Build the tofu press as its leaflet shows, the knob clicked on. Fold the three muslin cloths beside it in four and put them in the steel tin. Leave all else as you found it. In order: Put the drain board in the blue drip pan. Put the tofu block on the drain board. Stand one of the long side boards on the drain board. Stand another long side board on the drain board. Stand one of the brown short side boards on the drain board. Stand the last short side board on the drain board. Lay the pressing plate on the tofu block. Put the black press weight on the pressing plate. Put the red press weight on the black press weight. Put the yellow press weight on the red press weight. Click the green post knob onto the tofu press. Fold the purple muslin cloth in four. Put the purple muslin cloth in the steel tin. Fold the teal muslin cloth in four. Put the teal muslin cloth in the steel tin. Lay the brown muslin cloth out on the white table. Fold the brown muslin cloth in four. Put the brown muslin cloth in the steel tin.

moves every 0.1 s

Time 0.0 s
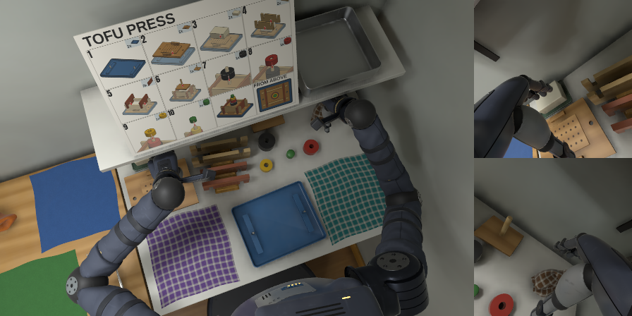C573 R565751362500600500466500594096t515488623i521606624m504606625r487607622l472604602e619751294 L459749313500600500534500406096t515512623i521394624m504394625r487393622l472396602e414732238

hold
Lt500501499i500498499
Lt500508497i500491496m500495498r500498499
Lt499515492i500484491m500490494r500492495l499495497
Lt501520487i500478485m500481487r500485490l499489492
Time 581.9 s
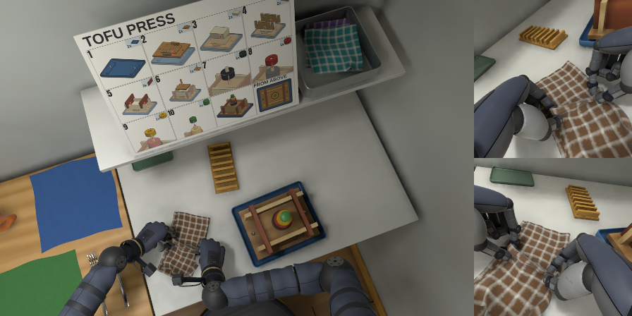C573 R473791261462592507519500598000t517539623i517554624m507545563r490543556l478542551e566739244 L453792267536592485461500408000t517459623i516444624m507455563r490457556l478458551e398716186

Rt499501500i500499500m500500501r500500501l500500501
Rl501499502 Lr500499500
Rt499502499i500498499m500500502r500499502
R500498500 L499500499
R500496500t499502500 L499497499
R500494500e500497504 L500494500t499494498i501506498
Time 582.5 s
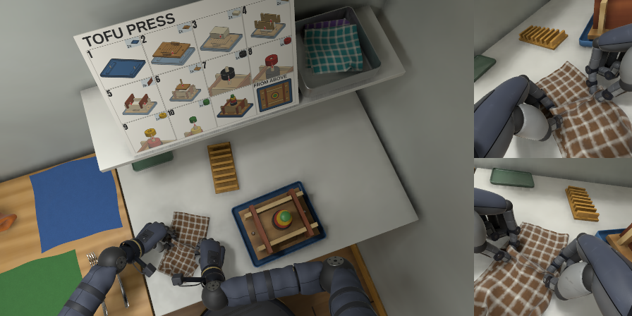C573 R473790261462592507519500598000t516539623i516555624m507545565r490542558l479541553e566739244 L453791267536592485461500408000t517459623i516443624m507455563r490457556l478458551e398716185

R500492500m499500501e500497505 L500492500t498498500i500503500l501500500
R500490500e500497504 L500490500t498499500i500501500m500500501r500501501l501500501
R500488500 L500488500m500500502
R500487500 L500487500t500497499i501503499m500500503r500501502l501501502
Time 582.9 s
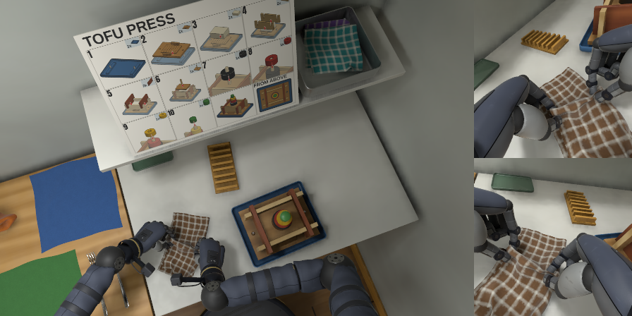C573 R473786261462592508519500598000t516539623i516555624m506544566r490542558l479541553e566738246 L453786267536592485461500408000t516459623i516443625m507456564r490458557l478458552e396713185

R500487500 L500487500
R500487500 L500487500
R500488500 L500487500i500503499
R500489500 L500489500
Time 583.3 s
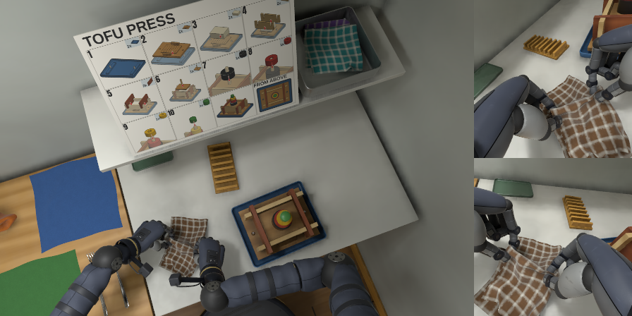C573 R473780261462592507519500598000t516539623i516555624m506544566r490542558l479541553e566737247 L453781267536592485461500408000t516459623i516443624m507456565r490458558l479459553e394711185

R500491500 L500491500
R500493500 L500493500
R500495500 L500495500e497494501
L500497500
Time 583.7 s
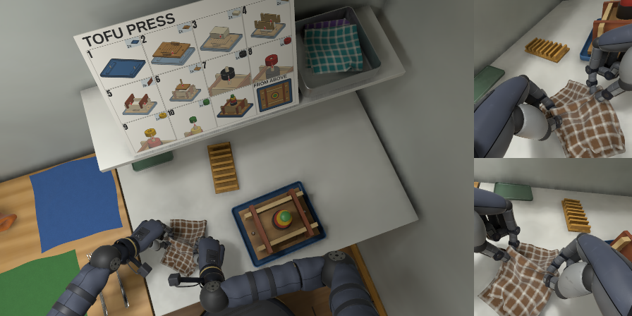C573 R473777261462592508519500598000t516539623i516555624m506544566r490542558l479541553e566736247 L453778267536592485461500408000t516459623i516443624m507456565r490458558l479459553e393709185

R500499499
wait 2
R500500500
hold
R500497500 L500497500
R500494500500499500500 L500494500
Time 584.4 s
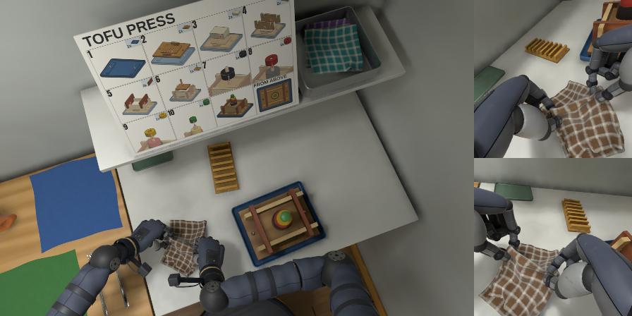C573 R473777261462592507519500598000t516539623i516555624m506544566r490542558l479541553e566736248 L453778267536592485461500408000t516459623i516443624m507456565r490458558l479459553e393708185

R500491501e501495506 L500491500501500499500
R501490501500499500500 L501489500502500499500
R501487501500498500500 L501487500502500499500
R500485501 L500485500503501499500
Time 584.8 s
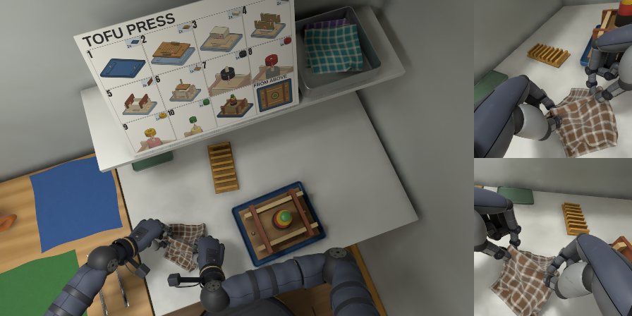C573 R473772261462592507517500599000t516539623i516555624m506544566r490542558l479541553e566735250 L453773267537592487461503408000t516459623i516443624m507456565r490458558l479459553e391706184

R501483502500498500500 L500483500503501499500
R501481501500498500500 L500481500503500498500
R501479502500498500500e500492509 L501478501503500498500
R501477502500497500500 L501477500504500498500
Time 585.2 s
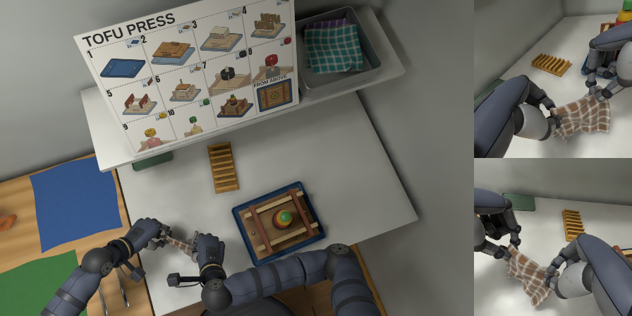C573 R474766262462592505515500599000t516539623i516555624m506544566r490542558l479541553e566732252 L453766268539592491461507408000t516459623i516443624m507456565r490458558l479459553e389704181

R502476502500497500500t500502499 L501477500504500499500
R502475502501496500500 L502476500504499499500
R504476502501495500500 L505475500506498498500
R507476504501495500500 L506476499507497498500
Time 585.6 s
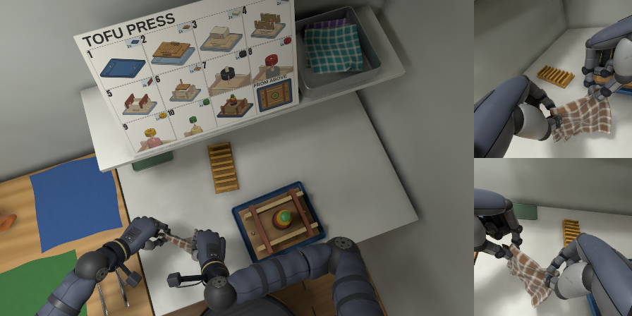C573 R474755263461592504509499600000t516540623i516555624m506544566r490542558l479541553e567729256 L454756268540591497462514409000t516459623i516443624m507456565r490458558l479459553e387701179

R510475504502494500500e511486513 L508475497508496499500
R511473504502492500500 L511473497509494500500e494491492
R513471505503491500500 L513472497509492500500
R514470506503491500500 L514471497510492500500
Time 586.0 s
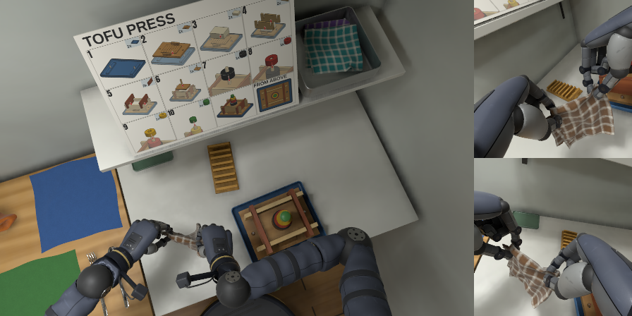C573 R479742265461592503497496600000t516540623i516555624m506544566r490542558l479541553e573722261 L458743268541590514470527409000t516459623i516443624m507456565r490458558l479459553e384698175

R514470506503491500500 L514471497510492501500
R513471505503490500500 L513471497510491501500
R512472505503490500500 L513472497509490502500
R512473506503491499500e518478509 L514473497508490503500t500496499i501504499
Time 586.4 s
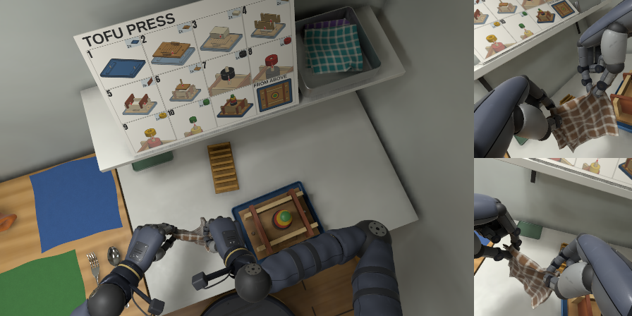C573 R485730267461592502483491598000t516540623i516555624m506544566r490542558l479541553e581715265 L464730267536588532482540410000t516459623i516443624m507456565r490458558l479459553e386704172

R512474505503491498500 L514474498506489504500t500495498i501505498m500500499r500500499
R512475505503491498500 L514476498504488505500t500494498i501507498l500499499
R510477505503491498500 L513477497502487505500t500493497i501508497m500500498r500499498
R510478505503492497500 L513478497501486506500t500492497i501509497l500499499
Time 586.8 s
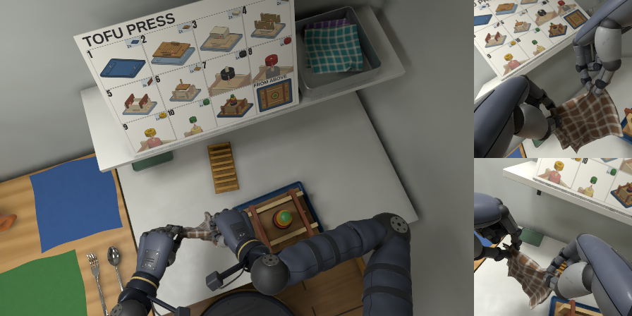C573 R490719270463593501470487595000t516540623i516555624m506544566r490542558l479541553e588706267 L469720266524587543495545411000t515459623i516443625m507455564r490458557l478459552e392711179

R510478504503492497500 L513479497500485507500t501491497i502510497l500500499
R509479504503492497500 L514479497500486507500l500500499
R509480504503492497500 L514479497499487506500m500499499
R509480504503492498500 L513481497499487506500t501490497i501510496
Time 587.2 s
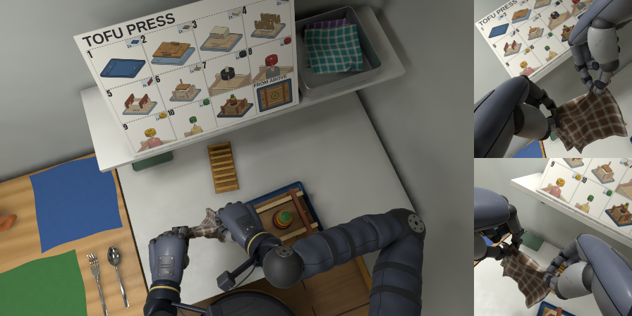C573 R494710271468595501458484590000t516540623i516555624m506544566r490542558l479541553e593699269 L474710265507588546510545411000t516459623i517444625m507455563r490457556l478458551e403712197

R508481503503493498500 L513483497499488506500e530488541
R507483503503494498500 L512484498498489506500
R506485503502494498500 L510485498498490505500t501492497i501509497
R505488502502495498500 L510487498499492504500t501493498i501508498e511457531
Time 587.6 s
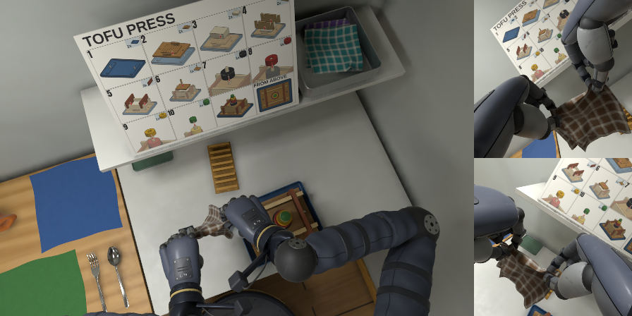C573 R497703273470595502450482585000t516540623i516555624m506544566r490542558l479541553e597694269 L478704264494589545520545413000t515459623i516443625m507454563r490457556l478458551e415707212

R504488502502496499500 L512488498499495504500t500497499i500504499m500501501e498416531
R504489501502496499500 L508489499499494504500t501496499i501505498r499500501l501500501e499395525
R504490501502496499500e507491499 L503490499498492503500t501493498i501507498e507410514
R504490501502496499500 L502490499498492502500t501492497i501508497e514443508
